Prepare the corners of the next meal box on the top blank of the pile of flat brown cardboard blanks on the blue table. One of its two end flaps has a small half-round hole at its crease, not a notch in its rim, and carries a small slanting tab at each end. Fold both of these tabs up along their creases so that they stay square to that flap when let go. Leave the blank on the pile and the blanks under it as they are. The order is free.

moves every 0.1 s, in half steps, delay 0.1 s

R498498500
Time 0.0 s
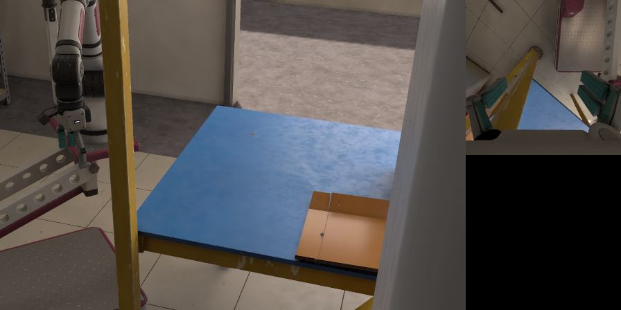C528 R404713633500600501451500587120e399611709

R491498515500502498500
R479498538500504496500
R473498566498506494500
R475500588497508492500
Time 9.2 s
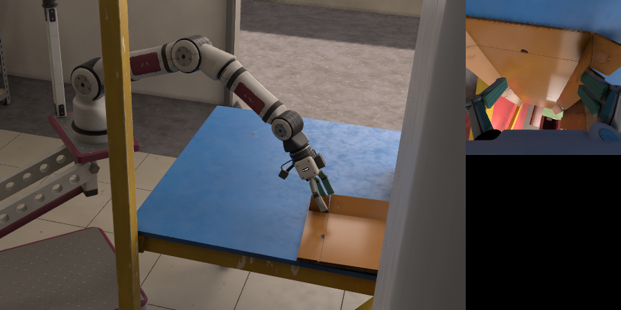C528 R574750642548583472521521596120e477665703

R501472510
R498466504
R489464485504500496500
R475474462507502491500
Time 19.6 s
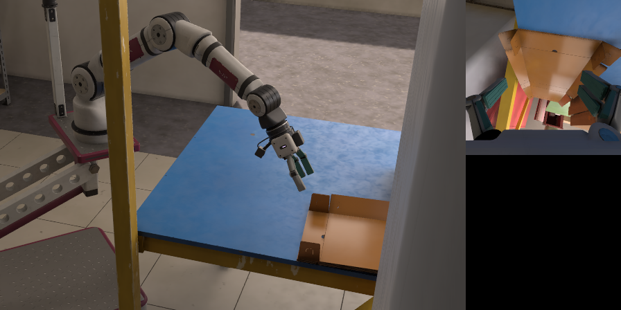C528 R556726629548584473519520596120e462646697

hold
hold
hold
hold
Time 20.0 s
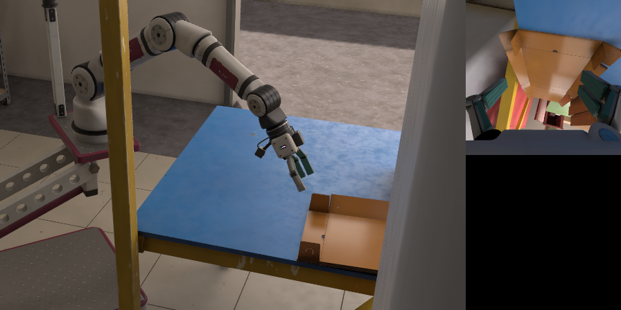C528 R556726629548584473519520596120e462647697

hold
hold
hold
hold
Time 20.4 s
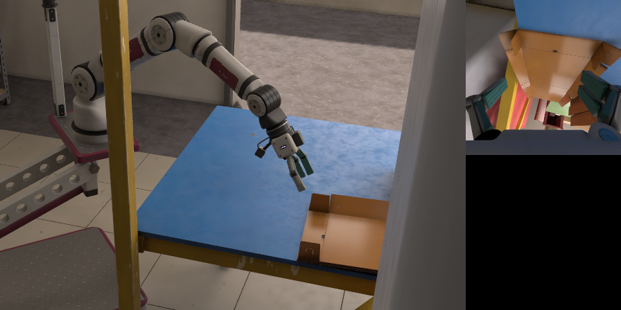C528 R556726629548584473519520596120e462647697

done
